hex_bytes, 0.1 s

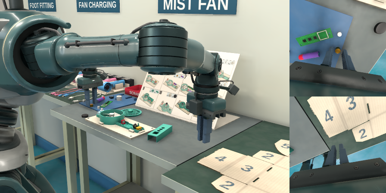R 165 354 827, 0 100 0, 52 0 -86, 10. L -250 425 1408, 0 100 0, -71 0 -70, 26. Base. Camera 452, 0 27 96, 100 0 0

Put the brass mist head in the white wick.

800800800800800800E7F800800800800800800C38800800800
